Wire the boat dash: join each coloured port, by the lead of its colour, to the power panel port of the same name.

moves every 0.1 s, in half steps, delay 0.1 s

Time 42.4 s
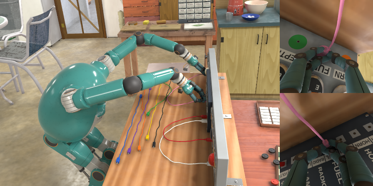C528 R573710608570571493538471588000t500490644i512512646m488495643e480655560 L592707697571569486491529595000t500509644i512488646m488502642e485655737

hold
L518504496
hold
Rt500515493i500485494m500493496 Lt500485493i500515495m500504498
R512504496t500505498i500495499m500498499 L511500498t500495498i500505498m500501499
R505500498t500499500i500501500m500501500e496490499 L505498498t500501500i500499500m500499500
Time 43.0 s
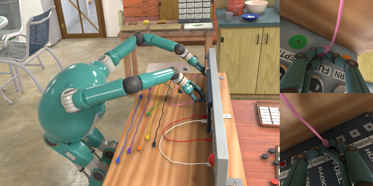C528 R573710608570571493538471588000t500490644i512512646m488495643e480656560 L592707697571569486491529595000t500509644i512487646m488502642e485655737

R499498497t500498500i500502500m500502500e498490499 L500496500t500502500i500498500m500498500
R494496498t500497500i500503500m500503500e497490497 L494492500t500503500i500497500m500497500e492492504
R492490499t500496500i500504500m500504500 L487486502t500504500i500496500m500495501
R487482502t500493501i500507500m500512501 L478478503500498500500t500507501i500495500m500487503
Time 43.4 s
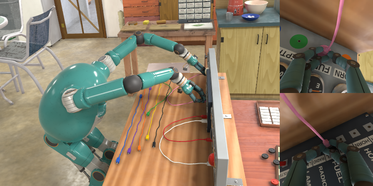C528 R572710608571570492538471588001t500487644i512516647m488497643e480654560 L591706696571568485491529595004t500513644i512484646m488500642e484654738

R478474503500508500500t500495501i500506499m500513502 L469478504502486501500i500498500m500486504
R472470503500516500500i500502500m500517503 L465478503502472501500m500487503
R468472502500522500500i500498500m500513503 L461482504500464500500i500501500m500492502
R467476504500524500500t500499500 L461482504500462500500m500495501
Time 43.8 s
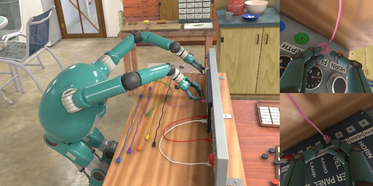C528 R567704608570570487545471585017t500482645i512521647m488511646e478649560 L584701698572569496478529593018t500518645i512481646m488486645e480652741

R465480503500526500500 L461486504501462498500m500497501
R464484500500526500500m500502500 L459488503501462498500
R464488500500524500500 L457492502500464500500
R464488500498524499500e492480523 L457492502502464501500
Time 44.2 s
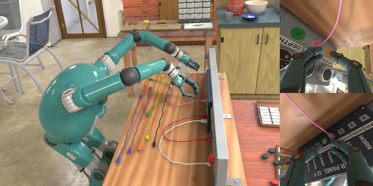C528 R559700608567570474560471574019t500481645i512518647m488517647e477645564 L575699699571568516453529583020t500519645i512482646m488482646e480651741

R462492500498524499500e493482525 L459494503502462501500
R462494500499524502500e494486523 L459494503500462500500
R463496498499526502500 L459496503500464500500
R463494498500526500500 L459496503500464500500
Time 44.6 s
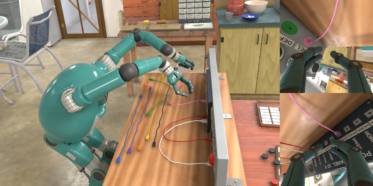C528 R551698608560570462573472563019t500481645i512518647m488518647e476642568 L566697700564568535432529567020t500519645i512482646m488482646e482649738

R461496497500524500500 L458498505502462501500
R461500497500524500500 L459498503502464501500
R463500498500524500500 L459500503500464500500
R463500498500524500500 L458500505500464500500
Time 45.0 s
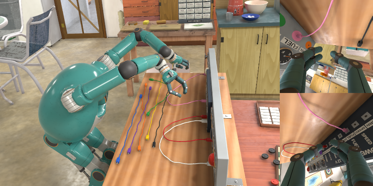C528 R542697607553570451583471548019t500481645i512518647m488518647e475640572 L556697701552568551416529546020t500519645i512482646m488482646e485647734

R461500497500526500500 L461500504502464501500
R461500497500526500500 L461500504502462501500e515488475
R463502498500524500500 L461500504500462500500e512488477
R463502498499524502500 L461500504501464498500e510494482
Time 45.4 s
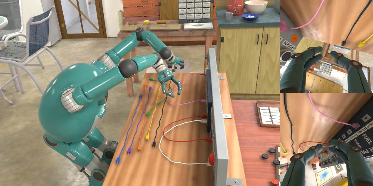C528 R533697606543569442590471532019t500481645i512518647m488518647e475640575 L547697702536568564407529521020t500519645i512482646m488482646e488645729

R463502498499524502500 L460502505502464501500e510498484
R463502496500524500500 L460502505500464500500e509498486
R463504496498524499500 L459502503500464500500e506494487
R463504496498524499500 L461504504500464500500e503486484
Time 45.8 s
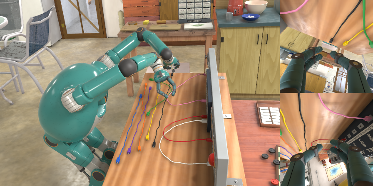C528 R525698606531569435595471515019t500481645i512518647m488518647e475640578 L537698704517568571405530495020t500519645i512482646m488482646e490644726

R463506496500526500500e499500510 L462504506500462500500e499478483
R463506496500524500500e494490513 L460502505500462500500e497476484
R463506496500524500500e491486514 L460504505500464500500e496480486
R463506496500526500500e492492510 L460506505502464501500e498484489
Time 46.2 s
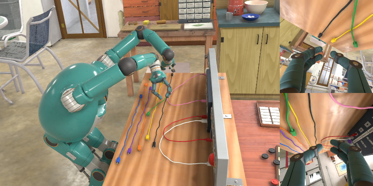C528 R516699605519569430596471497019t500481645i512518647m488518647e474639580 L528699705497568573410529468020t500519645i512482646m488482646e490640722

R464506494500524500500e498498506 L460506505500464500500e496488494
R464508494499524502500e496494505 L462506506500464500500e494492500
R463510496500524500500e492488510 L462508506500464500500e495496502
R465512497500526500500e496492507 L462510506500464500500e496500507
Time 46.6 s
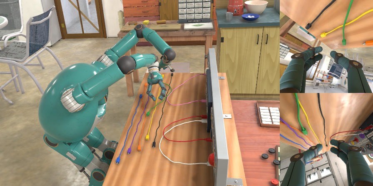C528 R508700603505569427594471480019t500481645i512518647m488518647e473638582 L519700706477568569422529445020t500519645i512482646m488482646e489637721

R466514495500526500500 L462512506500464500500e494504513
R468516495500524500500 L462514506500462500500
R470520496500524500500 L463516504500462500500
R472522497500524500500 L465518505500464500500
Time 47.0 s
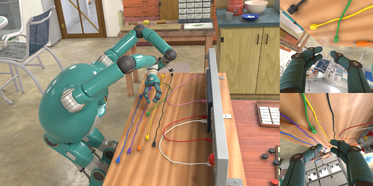C528 R500704602492568427588471463019t500481645i512518647m488518647e472637582 L510703707459568560440529426020t500519645i512482646m488482646e488638724

R474528495500524500500 L468524506500464500500e495524528
R480532495500524500500 L475530506500466500500e496532530
R488530498500522500500 L484532505500470500500e500534525
R496526501500518500500 L490528503500474500500e500528519
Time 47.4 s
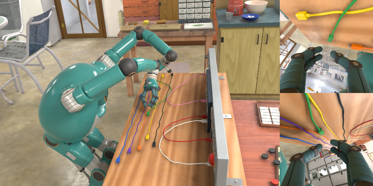C528 R495710602479568430580470447019t500481645i512518647m488518647e474641581 L503709708444568547462529412020t500519645i512482646m488482646e486643730

R498516499502510501500 L496516501500484500500e501518511
hold
L500500500
R500500500
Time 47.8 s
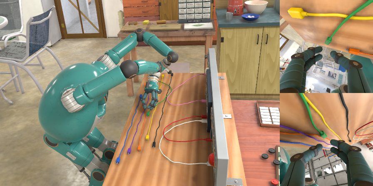C528 R494713602475569432576471442019t500481645i512518647m488518647e476643581 L503712708440568541470529409020t500519645i512482646m488482646e486647732

hold
hold
R503516499500496500500 L501516503500498500500
R503530497500492500500 L501532504500496500500
R503534497 L501534504500496500500
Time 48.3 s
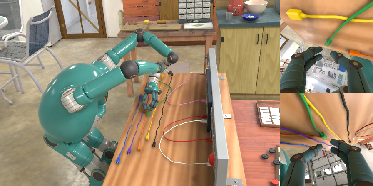C528 R494715601476569431577471444019t500481645i512518647m488518647e476644581 L503714708439568541471529409020t500519645i512482646m488482646e487648732

R501528498500496500500 L500528500
R501516498 L500516500
hold
hold
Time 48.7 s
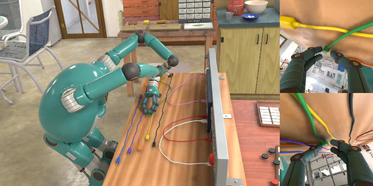C528 R495720601478569431579471446019t500481645i512518647m488518647e477647581 L503719709439568540472529408020t500519645i512482646m488482646e488650732

Rt500499501
Rt500503501i500495500m500496500 Lt500497500i500504500m500504500
R500504500t500504501m500495500 L500502500t500496500m500505500
R498506499t500505500i500494500m500495500 L500506500t500496500i500504500
R497504501t500506500i500494500m500495500 Lt500496500i500505500m500505500
R497502501t500506500i500494500m500495500 Lt500496500m500505500
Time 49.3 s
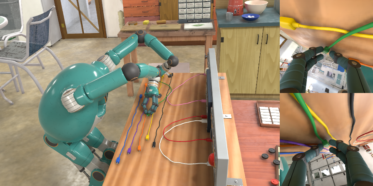C528 R495720601478569431579471446012t500485646i512514647m488514647e477647581 L503719709439568540472529408013t500515645i512485646m488486647e488650732

R497502501t500501500i500499500m500495500 Lt500496500i500505500m500505500
R497502501t500499499i500499499m500495500 L500502500t500501500i500499500m500505500
Rm500495500 Lm500505500
R498502499m500495500 Lt500497499i500504498m500502499
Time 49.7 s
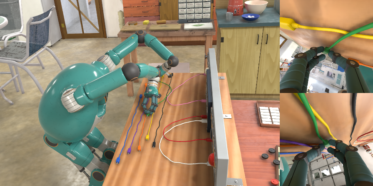C528 R494720601478569431579471446006t500487646i512514648m488509647e477647581 L503719709439568540472529408007t500513645i512487647m488491647e488650732

Rm500494500 Lt500488496i500512496m500508496
L500502500t500480491i500518493m500513493
Rt500504499i500495498m500496498 Lt500484492i500515494m500510495
Rt500513495i500488496m500490495 Lt500484492i500517493
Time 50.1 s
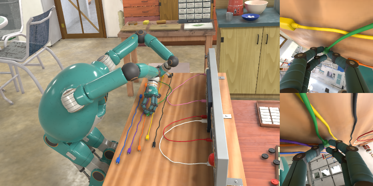C528 R494720601478569431579471446006t500486645i512513647m488505648e477647581 L503720709439568540472529408001t500510645i512487647m488497644e488650732

Rt500521490i500482492m500484491 Lt500483491i500521491m500507496
Rt500522489i500481492m500483491 Lm500508496
Rt500521489i500480491 Lt500482490i500522490
R500498500500498500500t500517492i500481492m500492496 L500498500500502500500
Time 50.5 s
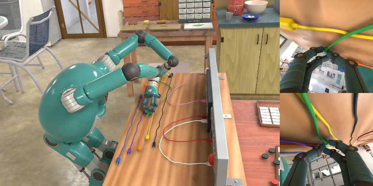C528 R494721601478569431579471446000t500490644i512513647m488497643e477647581 L503720709439568540472529408000t500508644i512486647m488501642e488650732

R502492501500496500500t500518490i500479490m500491495 L502492501500508500500
R505478504500488500500t500516492i500481492m500493496 L505478498500520500500t500485492i500521491m500505497
R508464507500480500500t500510495i500485494m500497498e485470506 L506464494500532500500t500491496i500516494m500501500
R512458508500476500500t500506498i500488496m500499500 L510458491500536500500t500494498i500513495m500498501
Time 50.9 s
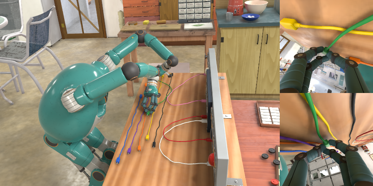C528 R494718602481569430581471449000t500490644i512513647m488496643e477646581 L503717709442568545466529411000t500508644i512486647m488502642e488649731

R514460509498476499500t500506497i500488495 L513458492500536500500e500472481
R519464513498476499500t500507497m500499499 L518460491499538502500e500466477
R523466514500476500500 L521464488499538502500e500466475
R526470517500476500500 L525468488502536501500e502472475
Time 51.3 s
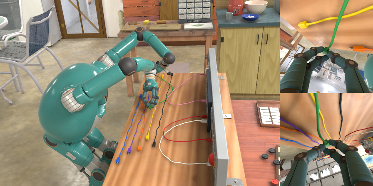C528 R498710604494568427589470465000t500489645i512513647m488497644e474640583 L506708707457568559442529424000t500510645i512486647m488500643e488643728

R530474519500476500500 L528472486500536500500e501476477
R531480519500476500500 L530476485500538500500e501480479
R531484519500476500500 L533480484500536500500e502484482
R533486520500476500500 L535484484500536500500e503488484
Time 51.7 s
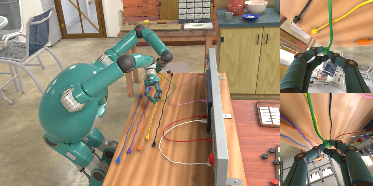C528 R505704608507568427594471482000t500489645i512513647m488498644e472637586 L513702704475568569423530443000t500510645i512486647m488500643e488638723

R535488522500476500500 L536486483500538500500
R535492522500476500500 L536490483500538500500
R535494522498476499500 L537492483500536500500
R537494521498476499500 L537494485500536500500
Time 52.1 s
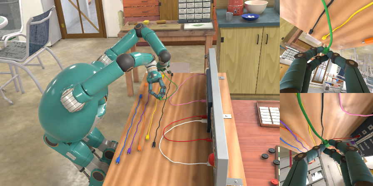C528 R512702612520569430596471499000t500489645i512512647m488498644e471637588 L521699700495568573410530467000t500510645i512486647m488500643e489636719

R535496520501478498500 L527498488500528500500
R521500513501486498500 L512500496
R505500504500494500500
L500500500
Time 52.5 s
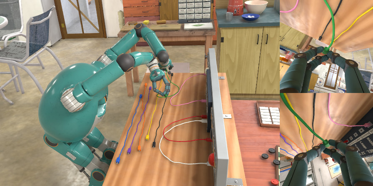C528 R519701616531568433595470513000t500489645i512512647m488498644e471638590 L527698698510568573406530485000t500510645i512486647m488500643e489635719

hold
L502500501500502500500
R505500498500496500500 L514500503499508502500
R510500495500490500500 L526500505497516501500
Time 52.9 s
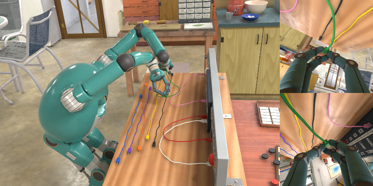C528 R519701616531568434595471514000t500489645i512512647m488498644e471638590 L527698698510568573406530485000t500510645i512486647m488500643e489635719

R516500495500484500500 L540502505498526499500e498516518
R521500494500480500500 L552502507500534500500
R526500498500478500500 L556502509500536500500
R527500501500476500500e498490487 L554500504500536500500
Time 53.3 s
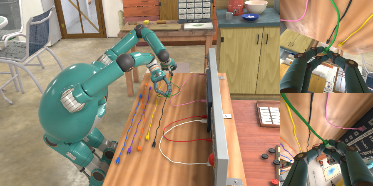C528 R523701615538568437592471524000t500489645i512512647m488498644e471637587 L536698699523568570404529502000t500510645i512486647m488500643e489638722

R530500504500476500500 L551500500500538500500e496522524
R531498508500476500500 L549500498500538500500e495524528
R534502512500478500500 L548504495500536500500i500514494e495522526
R536502512500478500500e511512485 L545502492498536499500i500513495e492522525
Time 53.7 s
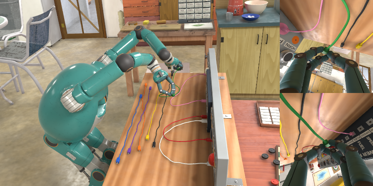C528 R530701616549568445587471541000t500489645i512512647m488498644e471636584 L548698699541568561409529529000t500510645i512486647m488500643e488642727

R537502515500476500500e517524482 L544502490498536499500t500493497
R537502517500476500500 L542504487500538500500
R537502521501478498500 L539504484500538500500
R538504524500478500500 L536506483498536499500
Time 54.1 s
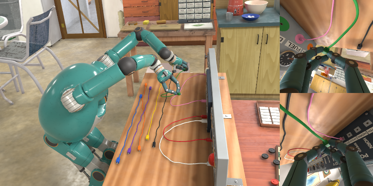C528 R538701620557568455578471555000t500489645i512512647m488498644e474639581 L558698697556568547420529553000t500510645i512486647m488500643e486645731

R538506526500476500500 L534506482498536499500
R540506524500476500500 L532506479499538502500
R540508526500476500500 L529508476499538502500
R541508529503476499500 L528510474498536499500
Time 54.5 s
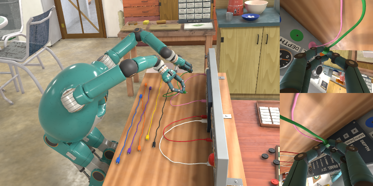C528 R547702625564568465568471568000t500489645i512512647m488498644e475643582 L566699692567568530438529573000t500510645i512486647m488500643e484647735

R540510531501478498500 L526510473498536499500
R538512530500478500500 L524512472500536500500
R538514532500476500500 L523514470498538499500
R538516530500476500500 L522516467498538499500e496502505
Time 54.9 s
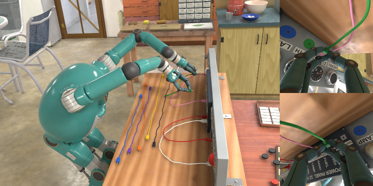C528 R556705632569568477555471578000t500489645i512512647m488498644e477647583 L572702686572568511460529587000t500510645i512486647m488500643e483650737

R538518532500476500500 L519516469500536500500
R536520529501478498500 L517518470499534502500
R531520519501486498500 L519522481499526502500
R524516510500492500500e502516513 L519518494498516499500
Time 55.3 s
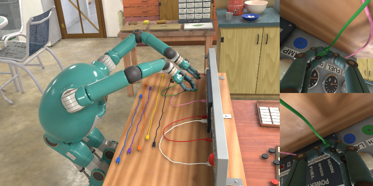C528 R564709639572568489541470586000t500489645i512512647m488498644e479654585 L576705678572568490485529594000t500510645i512486647m488500643e484651737

R514510503 L513512500
L504504501500502500500
L500502500
hold
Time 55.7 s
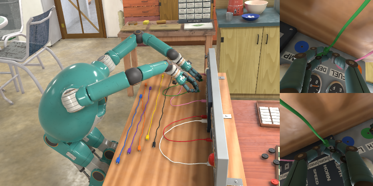C528 R567711640573568492538471588000t500489645i512512647m488498644e479656587 L579708677572568485492530595000t500510645i512486647m488500643e485652737

hold
hold
R511496499501500503500 L511498499
R522494497 L522494499499498502500
R527498496501500503500 L528494499
